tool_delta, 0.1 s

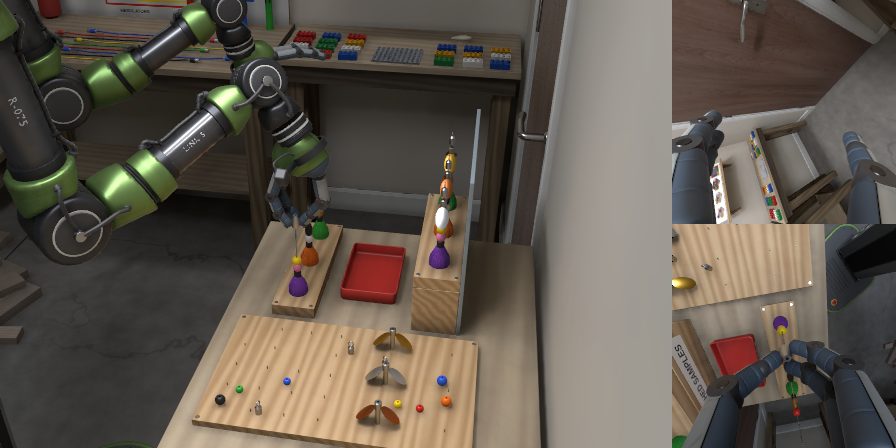R -70 666 1078, -7 100 2, -96 -7 26, 3, tips 0 -10 145, 12 14 147, -12 6 146. L -81 600 1487, 76 56 33, -52 83 -22, 126, tips 0 75 145, 12 -74 147, -12 -74 147. Base. Camera 826, -1 53 85, 100 1 0

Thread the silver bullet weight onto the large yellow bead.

R500498522500500500497t500502499i500496498m500501500 L500500500 B500500500
